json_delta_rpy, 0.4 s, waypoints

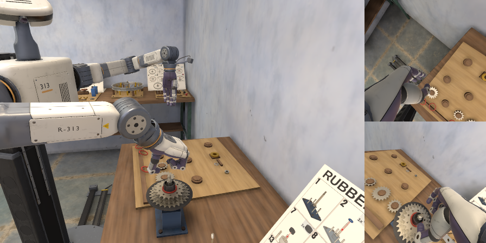R 591 -159 182, -10 13 -99, 76 65 1, 34, tips 17 14 111, 16 82 114, 6 43 81, -10 41 65, -21 39 59. L 470 363 239, 12 -67 -74, 13 -73 68, 31, tips 24 -57 117, 21 -103 125, 4 -103 125, -12 -104 122, -28 -102 103. Base. Camera 734 -654 526, -19 91 -36, 98 21 0

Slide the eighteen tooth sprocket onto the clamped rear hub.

{"right": {"position": {"x": 0.4, "y": 0.1, "z": -0.3}, "grip": 1.00, "thumb": {"thumb_x": -0.9, "thumb_y": -24.5, "thumb_z": 12.5}, "index": {"index_x": 7.1, "index_y": 22.7, "index_z": 10.7}, "middle": {"middle_x": 0.6, "middle_y": 57.9, "middle_z": 45.3}, "ring": {"ring_x": 0.0, "ring_y": 0.0, "ring_z": 1.0}, "little": {"little_x": 0.2, "little_y": 0.0, "little_z": 0.2}}, "left": {"position": {"x": 0.1, "y": 0.0, "z": -0.2}, "grip": 0.32, "thumb": {"thumb_x": 0.0, "thumb_y": -0.1, "thumb_z": 0.0}, "index": {"index_x": -0.1, "index_y": 0.1, "index_z": 0.3}, "middle": {"middle_x": -0.1, "middle_y": -0.4, "middle_z": 0.3}, "ring": {"ring_x": -0.1, "ring_y": 0.0, "ring_z": 0.0}, "little": {"little_x": -0.5, "little_y": -0.2, "little_z": 0.2}}, "base": {"forward": 0.0, "left": 0.1, "turn_left": 0.0}}
